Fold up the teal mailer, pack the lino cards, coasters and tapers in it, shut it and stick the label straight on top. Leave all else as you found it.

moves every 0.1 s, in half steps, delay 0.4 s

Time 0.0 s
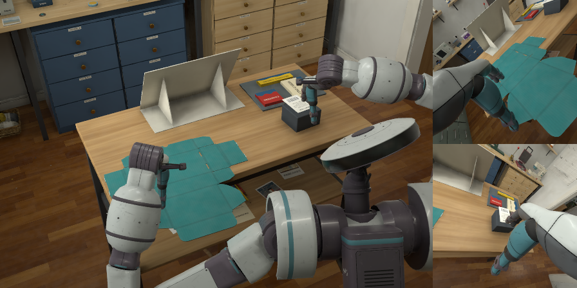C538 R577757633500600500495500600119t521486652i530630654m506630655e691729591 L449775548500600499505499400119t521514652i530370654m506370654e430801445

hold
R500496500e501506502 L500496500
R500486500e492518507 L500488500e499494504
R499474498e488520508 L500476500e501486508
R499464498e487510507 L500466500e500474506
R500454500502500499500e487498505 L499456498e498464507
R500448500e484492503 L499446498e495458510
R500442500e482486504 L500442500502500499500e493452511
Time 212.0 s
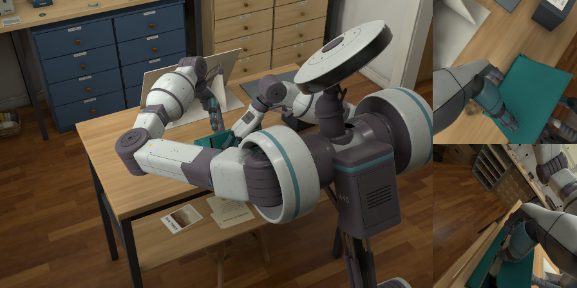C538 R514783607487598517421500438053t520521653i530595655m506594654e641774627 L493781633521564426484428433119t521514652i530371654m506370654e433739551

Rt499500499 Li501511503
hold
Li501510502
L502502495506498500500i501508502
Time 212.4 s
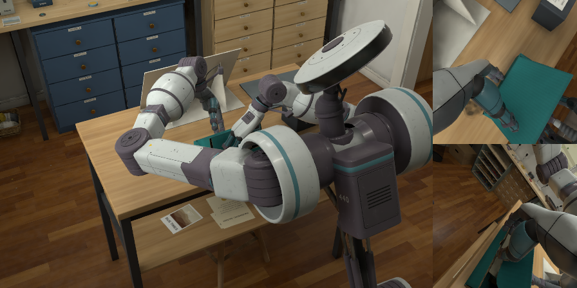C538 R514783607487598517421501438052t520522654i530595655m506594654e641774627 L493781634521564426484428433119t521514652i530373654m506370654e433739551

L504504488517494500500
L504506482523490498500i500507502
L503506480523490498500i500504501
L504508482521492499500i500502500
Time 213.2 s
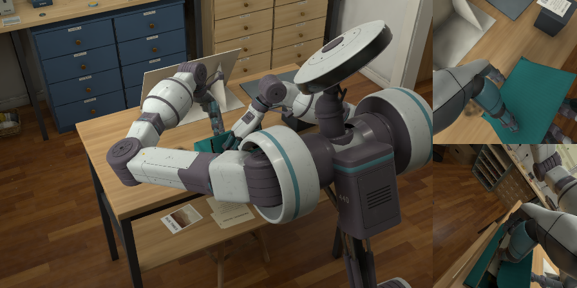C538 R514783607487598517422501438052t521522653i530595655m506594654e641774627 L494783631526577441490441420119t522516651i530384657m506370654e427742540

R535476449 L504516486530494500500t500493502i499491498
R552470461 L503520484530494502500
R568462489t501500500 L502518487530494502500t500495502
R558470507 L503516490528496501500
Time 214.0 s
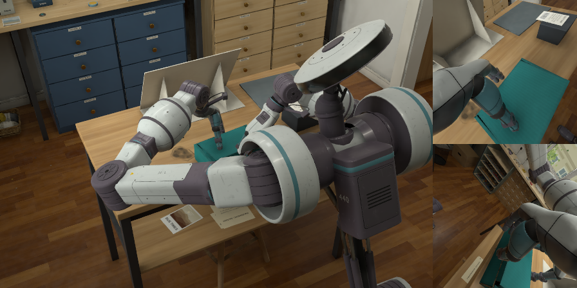C538 R528775598486598518422500438053t521522653i530595655m506595655e653770626 L495788627527593474498474404119t521513652i530370654m506370654e419747519

hold
R506496504t500501500i500499500m500499500 L500500500503500501500i500503501m500501500
R535486522t500504500i500496500m500496500 L494482508t500496501i500506501m500504500
R570478541t500505500i500495500m500495500 L486462515t500494501i500509501m500508500
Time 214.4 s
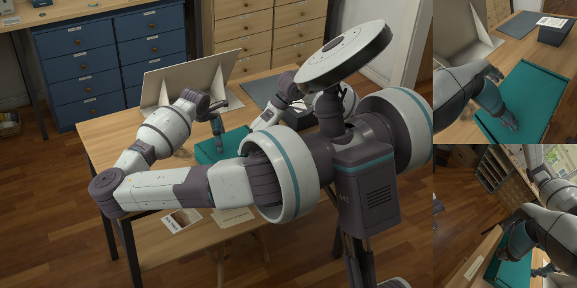C538 R529775599487598517422500438053t521522653i530595655m506595655e654770626 L495790627527594480498479402119t522513652i530370654m506370654e419749516

R589472554t500505500i500495500m500495500 L479450507t500492501i500510500m500510500
R585472555499502498500t500505499m500498499 L475448494t500491500i500510500m500511500
R552482552495512493500t500501500m500499500 L469450485t500490500i500510500m500511500e481468483
R516494552493524487500t500502500i500498500m500499500 L469454483t499490500i500510500m500511500
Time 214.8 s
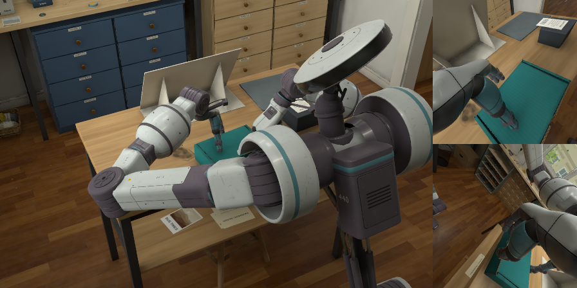C538 R536772603487598517422501438046t521525653i530591655m506591655e662766625 L493786629527594480498480402113t522509653i530377655m506374654e418747517

R498498554492532484500t500506499i500495499m500497500 L473470484501508502500t499489500i500511500m500511500
R494498555494534483500t499500500i499500500m500499500 L482488485501516504500t500489500i500511500m500511500
R497500552492534484500t500498500i500501500 L488496485499520504500t500490500i500511500m500511500
R499498551492532484500m500501500 L492496484499520504500t500491500i500505500m500511500
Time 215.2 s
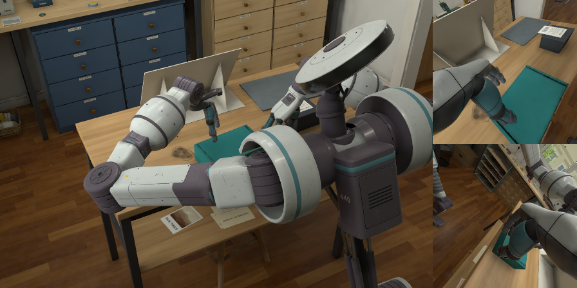C538 R549769614492599515417502445040t521528653i530588655m506589654e675759623 L488775626526595481498481402088t522497653i529390655m506388654e415741514

R497498552493532486500i500501500 L491496482502520506500t500491500i500505500m500505500
R495498553495532485500 L490498482502520506500t500502500i500501500m500499500
R497500552494532483500 L488498483501522504500t501496499i500507499m500502499
R497500552495532485500 L488496483501520504500t500501500i500502500m500502500
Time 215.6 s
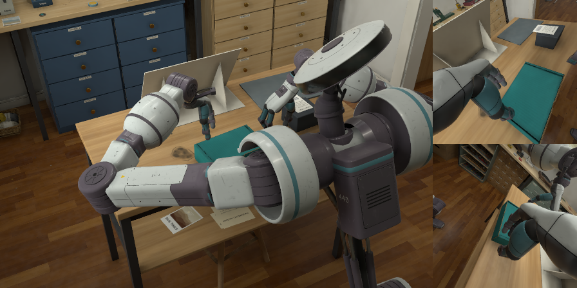C538 R548768626508599509406510466039t521528653i530587654m506588654e670756627 L485773623521595478486481403062t521485653i529403655m506402654e414739511

R497500552495534485500 L490498482501520504500t500495500
R497498552493532486500 L491496482502520506500t500493500i500503500m500502500
R498498554493532486500 L490498482500520506500t500499500i500499500m500501500
R500500555495532485500 L490496482499520504500t499500500
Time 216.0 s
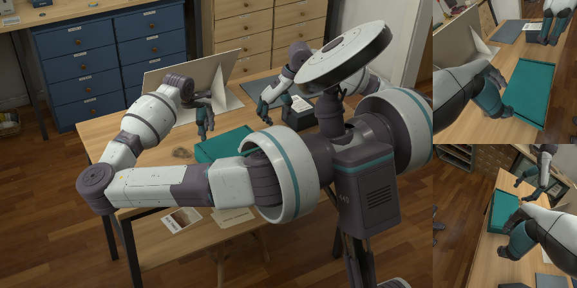C538 R548768636520598501403520489040t521528653i530588654m506588654e665754631 L482772619514596478472482406054t522481653i529408654m506405654e413738509

R508502559494532483500 L490498482501520504500t500502500
R516502564494532483500 L490496482502520506500
R521502567495532485500 L489496481502520506500
R524502568495532485500 L491496482501520504500
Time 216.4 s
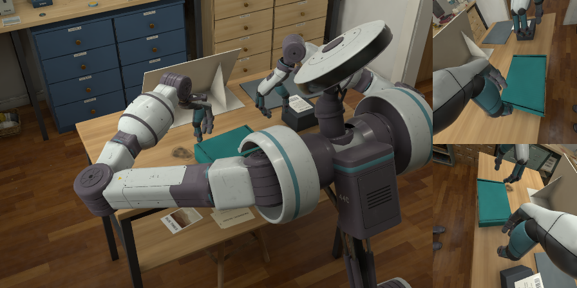C538 R548768647530595489406531511040t521528653i530588654m506588654e659752634 L480772615506597477459482411051t521478653i529407655m506406654e412737507

R526502567495532485500e493474511 L491498482499520504500e497488491
R525502570495532485500e500452517 L490498482500520506500
R526502569493532486500e497456516 L490496482502520506500
R526504569493532486500e488472515 L491498480501520504500
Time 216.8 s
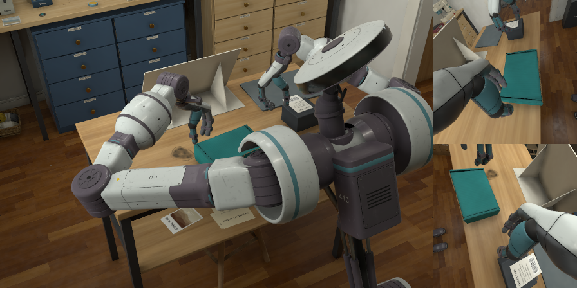C538 R553768661536590475415543531040t521528653i530588654m506588654e656749636 L477771611500598478446482418052t521478653i529406655m506406654e411736504

R526502567495532485500e489462517 L489494481501520504500
R526502569495532485500e487458517 L489498481500520506500
R526500569495532485500e486462514 L488496483502520506500
R526504569495532485500e480458516 L490496482501520504500
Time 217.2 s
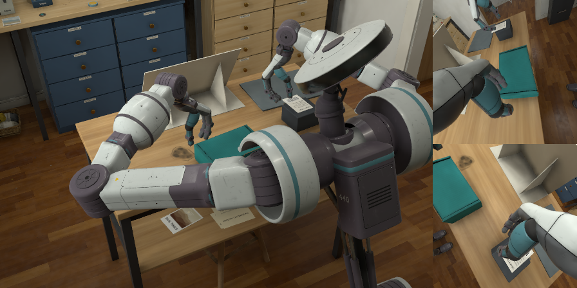C538 R558768675538584461430554547040t521528653i530588654m506588654e654741640 L475770607493598480435480426052t521478653i529406655m506406654e411734502

R526504569495532485500e476462517 L490498482501520504500
R525508565495530485500e476464515 L489498481500520506500
R519538546496520489500e484478508 L489498481500520506500
R509558526500510494500e492500501 L490494484501518504500
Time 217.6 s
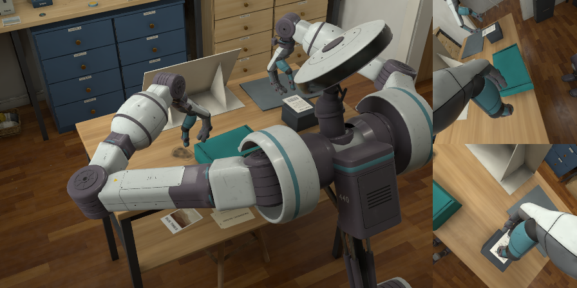C538 R563769689537577447450564558040t521528653i530588654m506588654e651732643 L472770603486598483426479437052t521478653i529406655m506406654e410732500

R505550507501504497500e499512498 L496498489501512502500
L498500494
R500500500
L500500500
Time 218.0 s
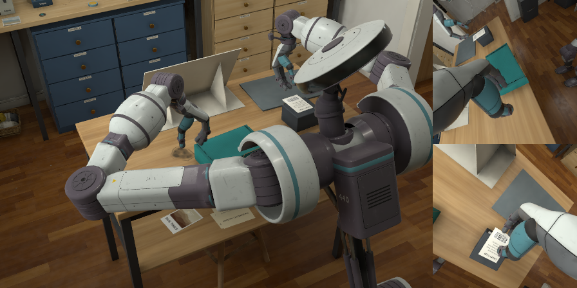C538 R567775699534571439466570563040t521528653i530588654m506588654e647728645 L470769600480597487418476448052t521478653i529406655m506406654e409731498

hold
hold
R498500501
hold
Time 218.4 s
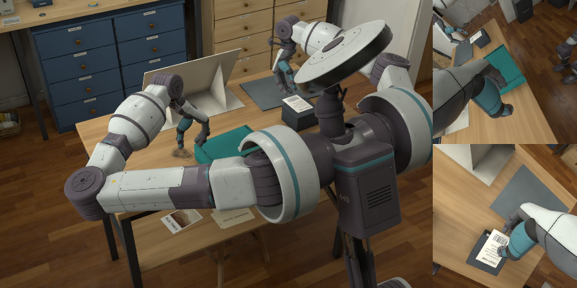C538 R567778699533572439466570563040t521528653i530588654m506588654e647729645 L469769599480597487417476449052t521478653i529406655m506406654e409731497

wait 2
R500516500
R500532500
R500540500
R502536499
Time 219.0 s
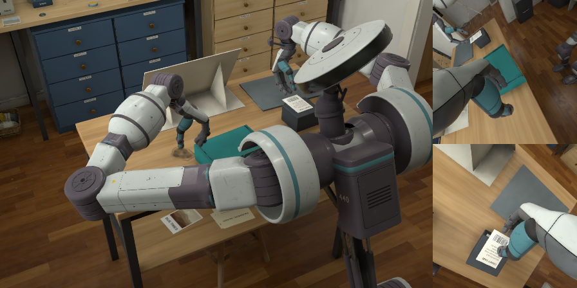C538 R567778699533572439466570563040t521528653i530588654m506588654e647729645 L470769599480597487417476449052t521478653i529406655m506406654e409731498

R502526495
R504510492
hold
R501500497
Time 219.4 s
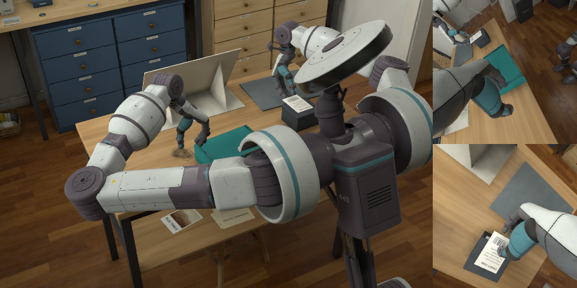C538 R567785699533572439466570563040t521528653i530588654m506588654e647732644 L470769599480597487417476449052t521478653i529406655m506406654e409731498

hold
hold
Rt500502500i500499500m500499500
Rt500505500i500495500m500495500
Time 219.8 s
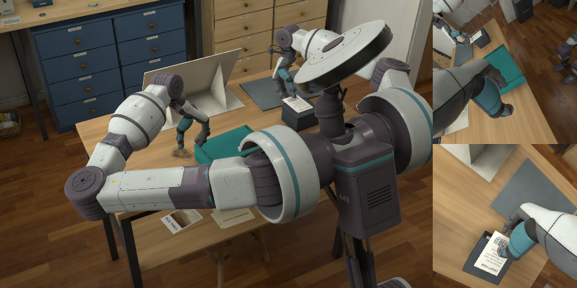C538 R568786698533572439466569563040t521528653i530588654m506588654e648733644 L470769599480597487417476449052t521478653i529406655m506406654e409731498

R500500500
Rt500504500i500495500m500495500
Rt500504500i500495500m500495500
Ri500495500m500495500
Rt500504500i500495500m500495500
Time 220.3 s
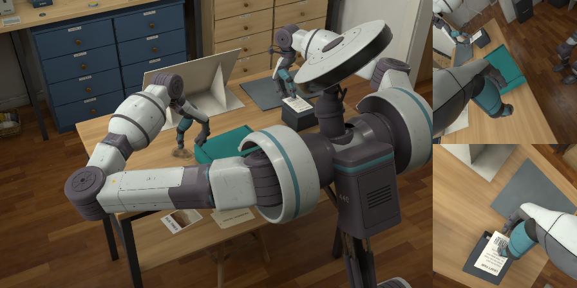C538 R568786698533572439466570563032t522531653i530584654m506584654e648733644 L470769599480597487417476449052t521478653i529406655m506406654e409731498

Rt500504500i500495500m500495500
Rt500504500i500495500m500495500
Rt500504500i500495500m500495500
Rt500504500i500495500m500495500
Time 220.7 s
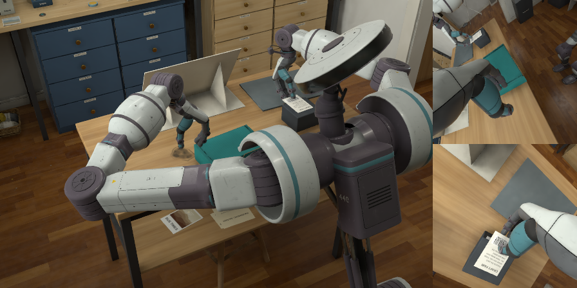C538 R568786698533572439466570563023t522535653i530578655m506578654e648733644 L470769599480597487417476449052t521478653i529406655m506406654e409731498

Rt499504500i500495500m500495500
Rt499504500i500495500m500495500
Rt500504500i500495500m500495500
Rt500505500i500495500m500495500
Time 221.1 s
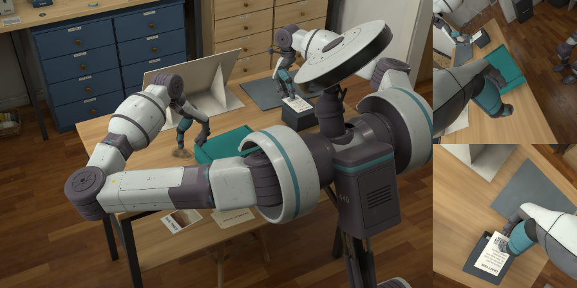C538 R568786698533572439466570563012t522540653i530572655m506572654e648733644 L470769599480597487417476449052t521478653i529406655m506406654e409731498

Rt500501500i500499500m500499500
Rt501506498i500496498m500499499
Rt501511496i500493497m500498498
Rt502514495i500492496m500497498
